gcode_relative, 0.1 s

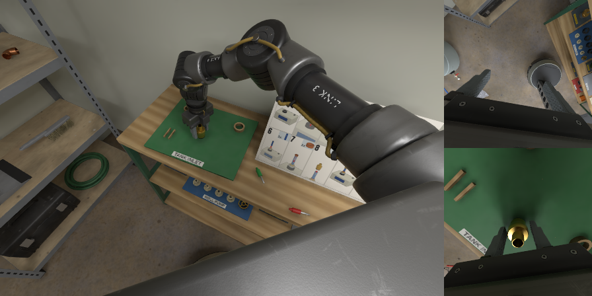R 626 -90 38, 0 0 -100, 48 -88 0, 49. L 355 534 381, 0 0 -100, 0 -100 0, 110. Base. Camera 119 -21 642, 55 -17 -82, -30 -95 0

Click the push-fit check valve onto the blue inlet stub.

T1 G91 G1 X0.0 Y0.0 Z0.0 A0.0 B0.0 C0.0 S29.1
